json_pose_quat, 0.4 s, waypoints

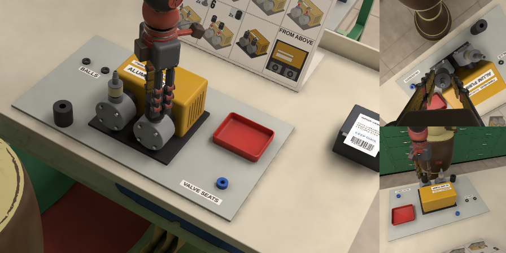R 487 -155 961, 0 0 -100, 51 86 0, 42. Camera -322 -680 1880, 61 33 -72, 55 -83 9
{"arm": {"position": [0.487, -0.155, 0.961], "rotation": [0.000, -0.264, -0.965, -0.001], "gripper": 0.042}}

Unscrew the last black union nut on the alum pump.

{"arm": {"rotation": [0.001, -0.264, -0.965, 0.000], "gripper": 0.052}}
